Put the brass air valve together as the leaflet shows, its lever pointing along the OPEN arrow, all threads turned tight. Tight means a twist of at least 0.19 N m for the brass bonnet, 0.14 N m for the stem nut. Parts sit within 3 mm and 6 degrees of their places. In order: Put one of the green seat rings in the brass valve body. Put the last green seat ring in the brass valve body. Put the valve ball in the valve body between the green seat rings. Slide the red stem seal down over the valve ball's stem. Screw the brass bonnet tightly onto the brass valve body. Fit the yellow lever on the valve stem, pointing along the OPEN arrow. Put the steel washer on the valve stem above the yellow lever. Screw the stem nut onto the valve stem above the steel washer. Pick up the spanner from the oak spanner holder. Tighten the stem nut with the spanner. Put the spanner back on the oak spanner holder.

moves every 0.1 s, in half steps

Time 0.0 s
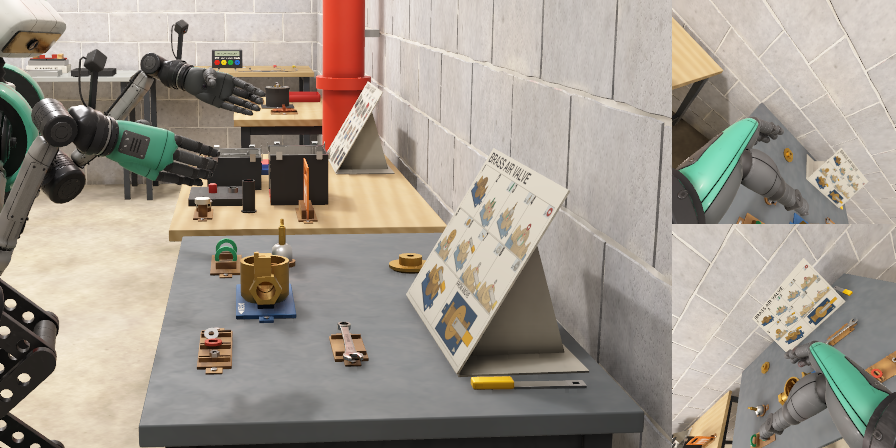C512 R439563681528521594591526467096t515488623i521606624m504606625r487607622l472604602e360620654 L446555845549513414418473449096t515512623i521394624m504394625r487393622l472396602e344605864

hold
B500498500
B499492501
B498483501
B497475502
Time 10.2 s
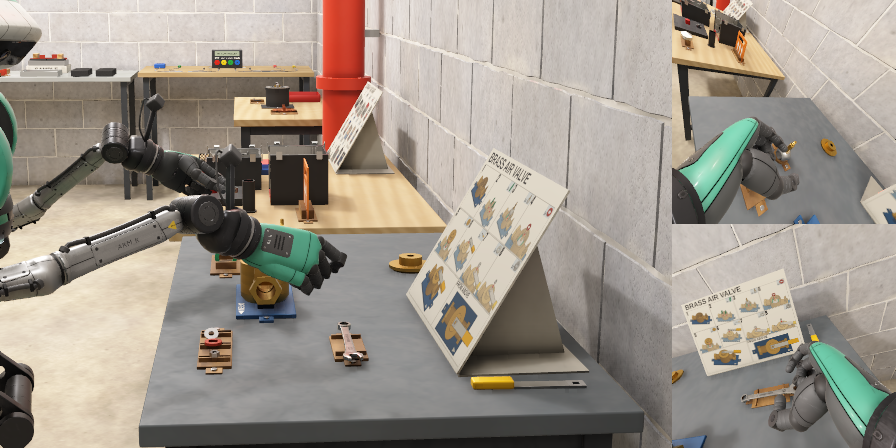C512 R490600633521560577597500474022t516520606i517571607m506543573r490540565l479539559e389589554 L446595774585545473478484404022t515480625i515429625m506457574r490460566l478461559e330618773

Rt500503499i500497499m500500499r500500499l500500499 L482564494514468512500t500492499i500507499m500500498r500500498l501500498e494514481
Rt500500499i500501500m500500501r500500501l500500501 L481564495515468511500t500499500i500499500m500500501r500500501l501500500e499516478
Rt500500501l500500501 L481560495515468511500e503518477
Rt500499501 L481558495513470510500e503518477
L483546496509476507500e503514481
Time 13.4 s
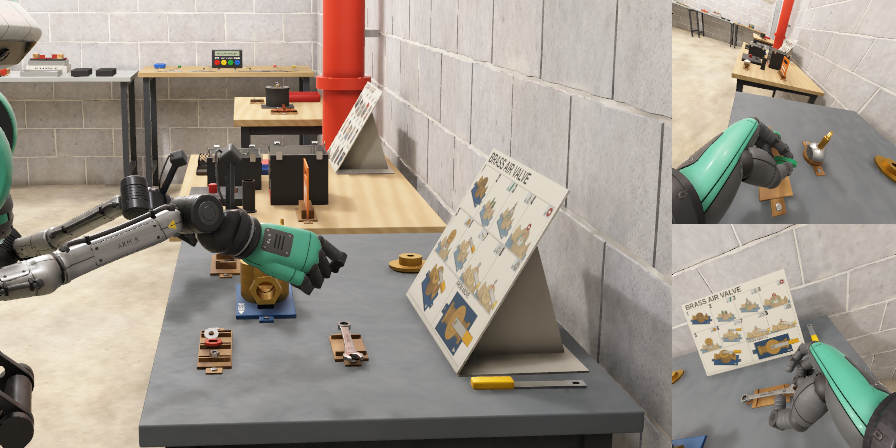C512 R490600633521560577597500474022t516521607i517572607m506543574r490540566l479539560e389589554 L447617771580558515518500402000t513461624i521447625m507457568r491460560l479461554e338625763

R499500498 L530462422500498504500t505485494m500500497r499500497l500500498e582512467
L536466411500498504500e588510458
L538468405498500505500t507485495m500500497r500499498l500499498e590506451
L538468405498500505500e584506431
L538470405500500504500e575504416
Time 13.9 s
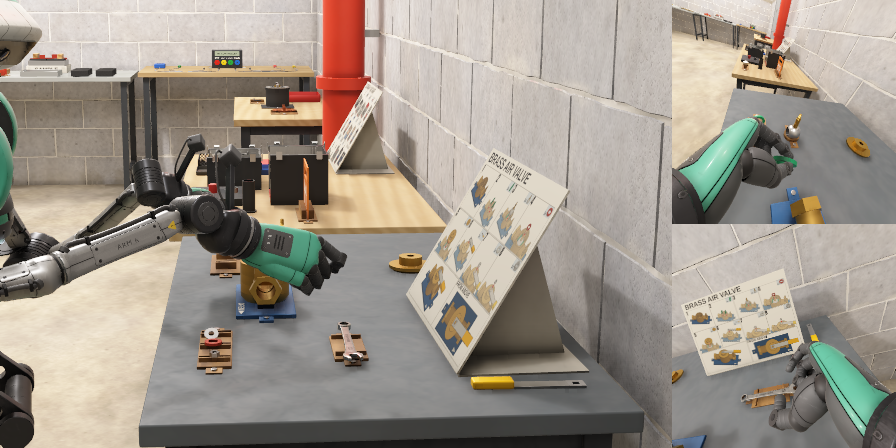C512 R490600633521560577597500474022t516521607i517572607m506543574r490540566l479539560e388589554 L457608747577562515519500402000t514461624i521447625m507457564r490459557l479460552e361628750

L537474404500500504500i499517492m500499499r499499499l500499499e571494422
L536482402500500504500e567486434
L537488404499502503500t507484494i500516493m500499499r500499499l500499499e560480437
L536496411499502503500e550478444
L531502419499500503500i503515494r500498499e546474461
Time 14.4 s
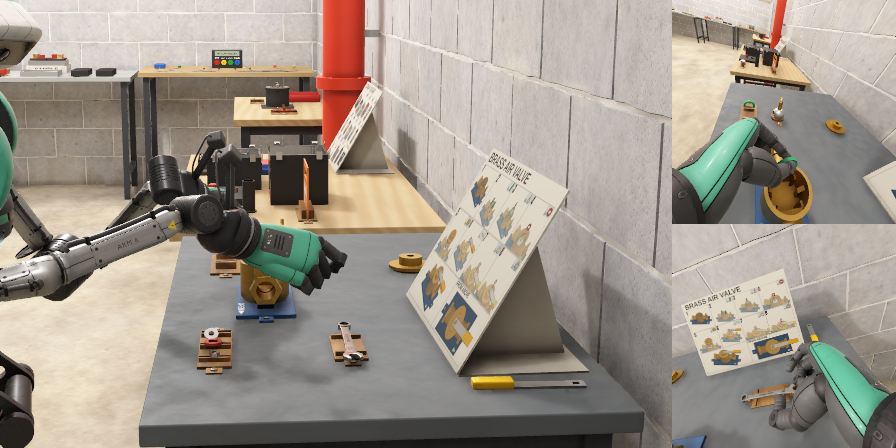C512 R490600633521560577597500474022t516521607i517572607m506543574r490540566l479539560e388589554 L466605721575565515519501402000t518462624i517447625m507455563r490458556l478459551e378624731

L522506440499500503500e535478474
L516504461t501483493
L508504479t501484494i501517493
L502502490
L501500497
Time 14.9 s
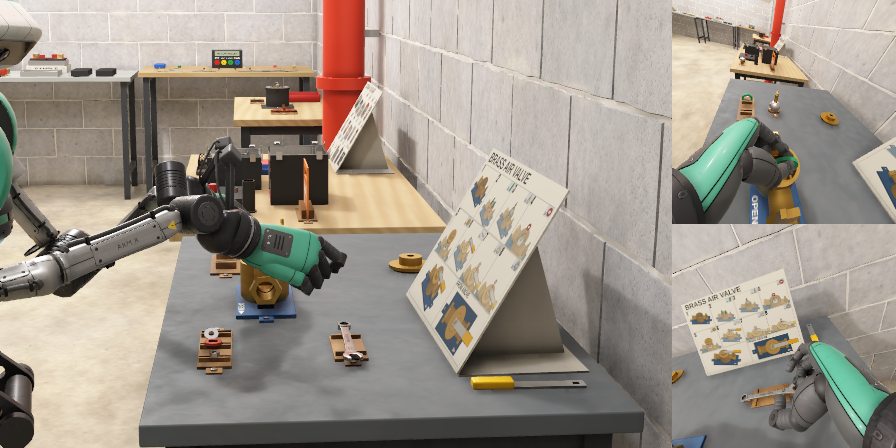C512 R490600633521560577597500474022t516521607i517572607m506543574r490540566l479539560e388589554 L469606713574566515519500402000t517461624i520446626m507455563r490457556l478459551e383621726

Li500518492
hold
hold
Li503517493
hold
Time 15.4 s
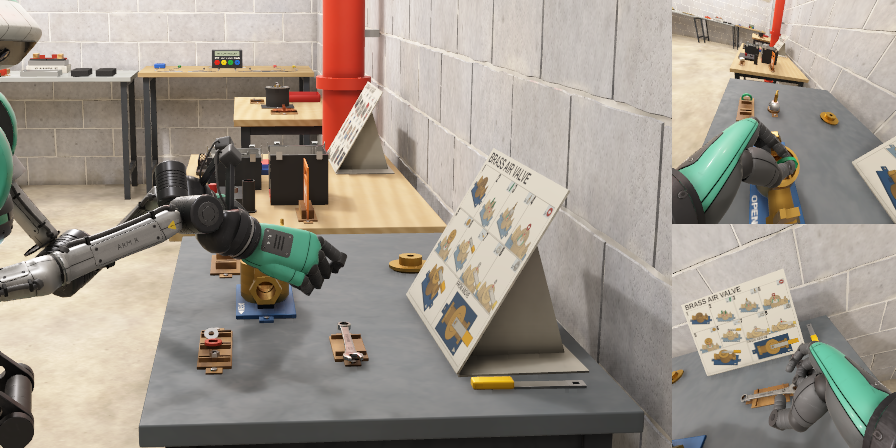C512 R490600633521560577597500474022t516521607i517572607m506543574r490540566l479539560e388589554 L469606713574566514519500402000t518462624i516446626m507455563r490457556l478459551e383621726

hold
L497508497516508502500e499500524
L494516496528516503500e493502540
L495518498520512502500
L497518499507506501500
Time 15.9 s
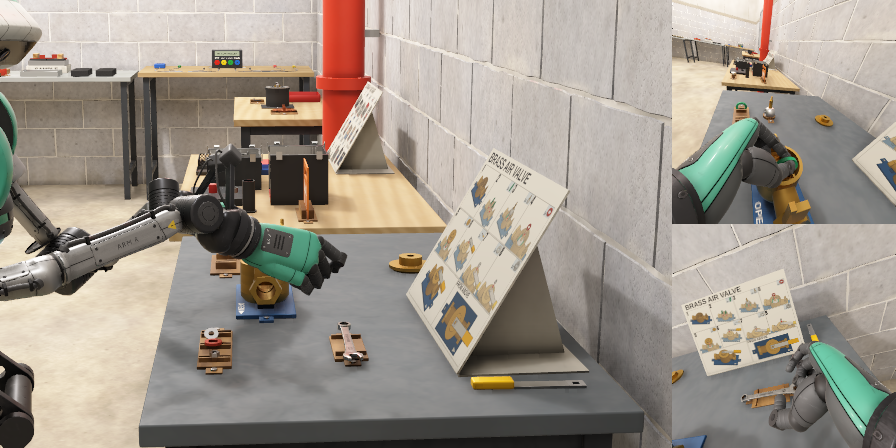C512 R490600633521560577597500474022t516521607i517572607m506543574r490540566l479539560e388589554 L468609713574564518511514402000t518462624i516446626m507455563r490457556l478459551e381621732

L500518500
L500516500500500500500t501485494
L499514498
L501510497
L501508497
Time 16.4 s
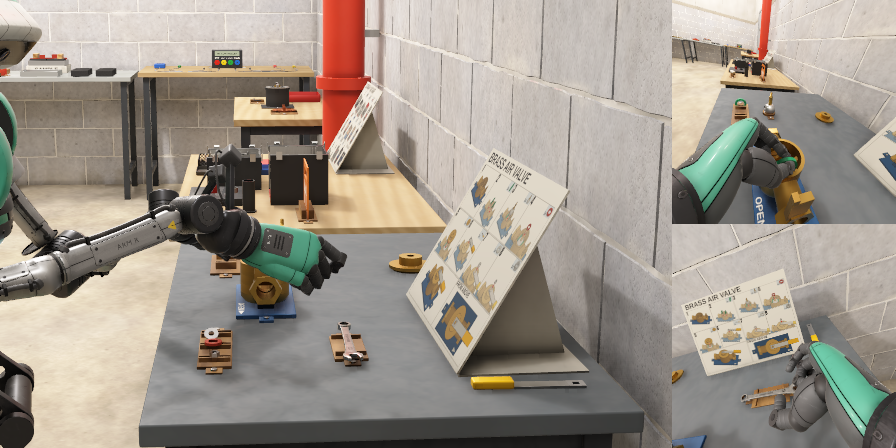C512 R490600633521560577597500474022t516521607i517572607m506543574r490540566l479539560e388589554 L469613712574564517511514402000t517462624i516446626m507455563r490457556l478459551e380623732

L500506496
L499506498
L500506500
L500508500
L500508500t499486495
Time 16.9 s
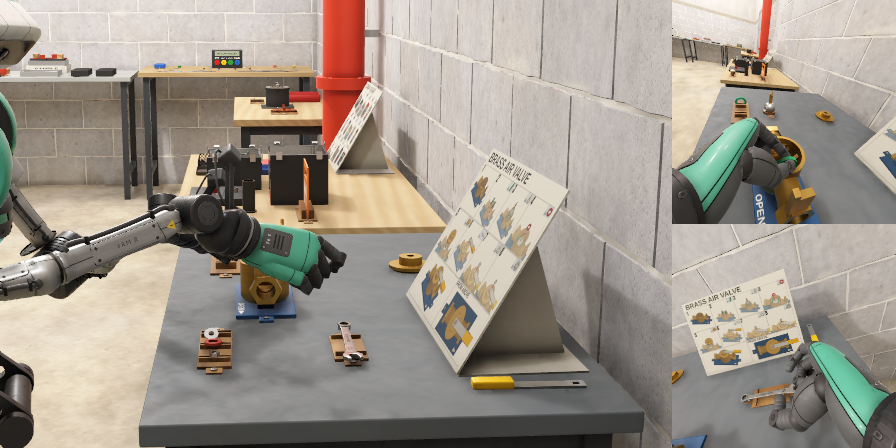C512 R490600633521560577597500474022t516521607i517572607m506543574r490540566l479539560e388589554 L469614712575564517511514402000t518461624i516446626m507455563r490457556l478459551e379623731

L500508500
hold
hold
Lt499493498i502509497
Lt500501500i500501500
Li500499500
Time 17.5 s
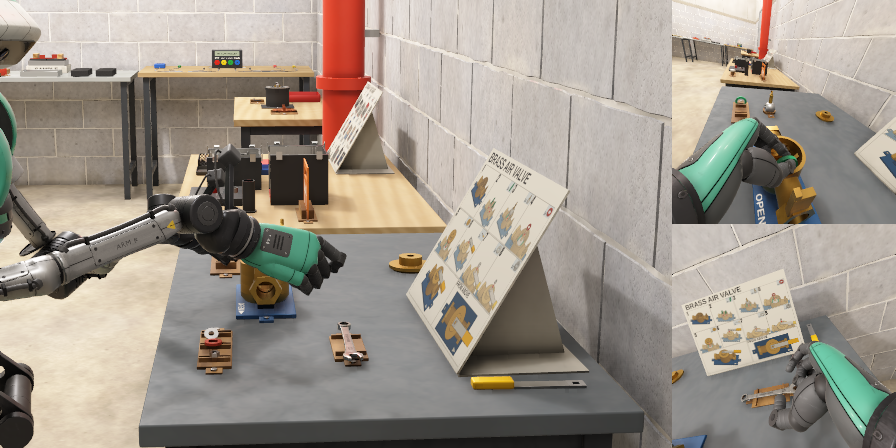C512 R490600633521560577597500474022t516521607i517572607m506543574r490540566l479539560e388589554 L468615712575564517511514402000t519461624i516443627m507455563r490457556l478459551e379623731

L500502500t499502500i499500499
L494484502t499504500i500499499
L489466509t499505500i500499499
L476462536499498498500t498511500i499490499m500500503r500502504l500500502
L467474566497498497500t498515501i499486500m500501504r500501503l500501503e478506551
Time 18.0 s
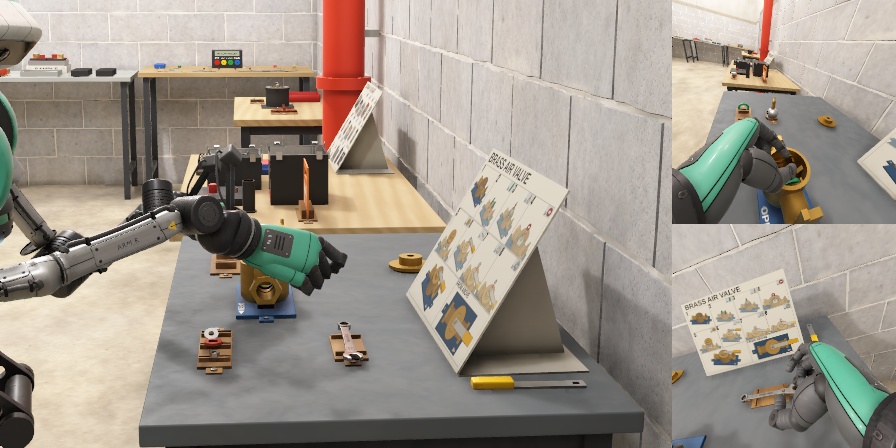C512 R490600633520560577597501474022t516521607i517572607m506543574r490540566l479539560e388589554 L465609717575564517511513402008t518470624i516437625m507456565r490458558l478459552e379623734

L463488586496498495500t497511501m500501508r500502507l501502506e460510565
L464496594496498495500r500500504l500501503e448514561
L462498595496498495500m500500506r500500504e431524538
L461502593496498495500m500500502r500500502l500500502e421534508
L461504593496498495500m500500502r500500502e416532492
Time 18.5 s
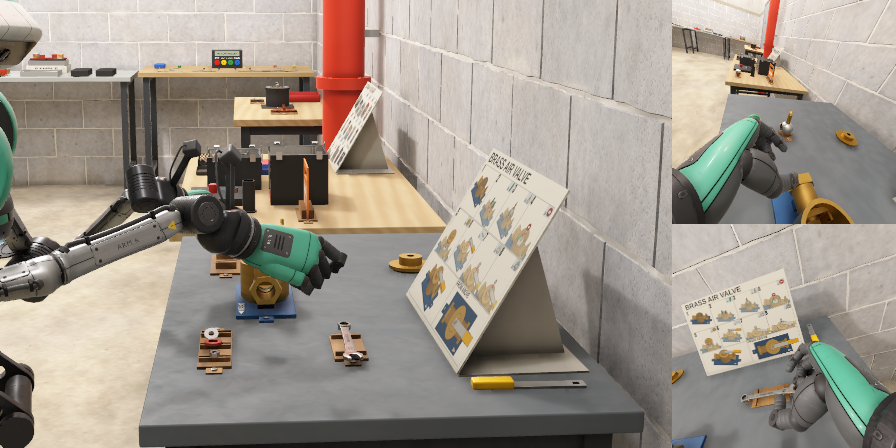C512 R490600633520560577597500474022t516521607i517572607m506543574r490540566l479539560e388589554 L456608740577562515513508401020t515478624i515429626m507457573r490459564l478460556e363629746

L460506595497496497500e423520507
L458508594497496497500r500501501l500500502e426506530
L457512592496498495500r500501501e426498540
L457516592496498495500l501500501e423494539
L454516591497496497500e421490534
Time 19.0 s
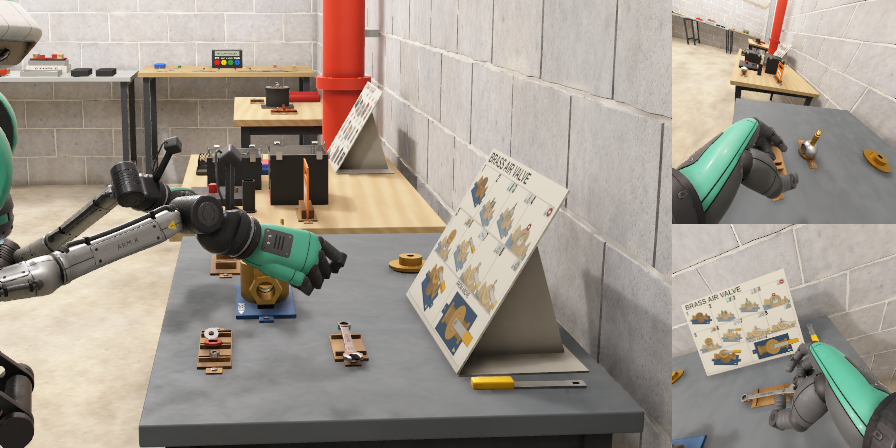C512 R490600633520560577597500474022t516521607i517572607m506543574r490540566l479539560e388589554 L444612768579559514515504401020t515478624i515429626m507457574r490460566l479460559e342631753

L454516590497498497500e420486528
L455518589497498497500e423484522
L464522583497498497500e435484517
L477524573e452486510
L495524550499498498500e480492504
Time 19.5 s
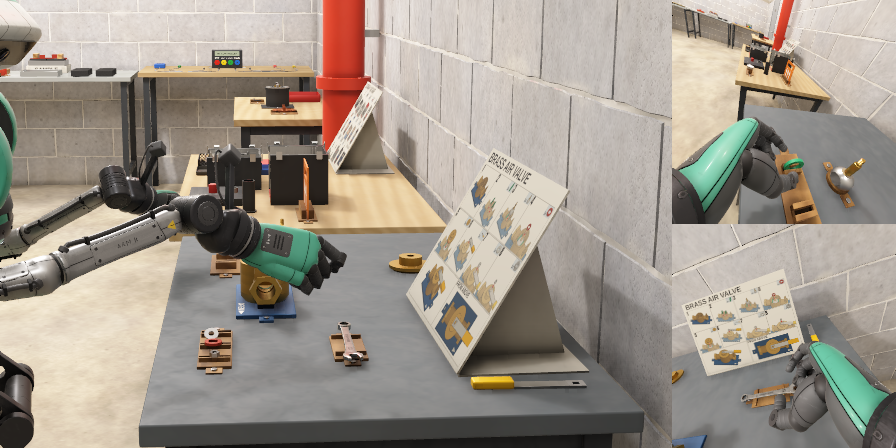C512 R490600633521560577597500474022t516521607i517572607m506543574r490540566l479539560e388589554 L435617789580558514516501401020t515478624i515429626m507457574r490460566l479460559e323626758

L511520526e501500502
L513514510e509502501
L508506503500498500500
L503502501
hold
